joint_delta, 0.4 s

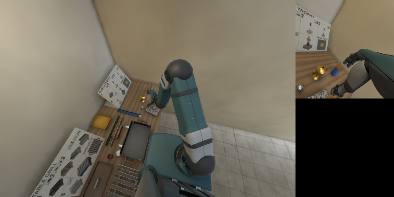R joints -32 50 125 -49 8, 491 290 247, 20 23 -95, 87 40 28, 75, tips 15 2 125, 22 92 126, 4 92 125. Torso joints 869. Camera 6 191 1026, 51 13 -85, 26 -97 0

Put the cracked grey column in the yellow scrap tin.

R562592521406810499t500500500i500500500m500500500
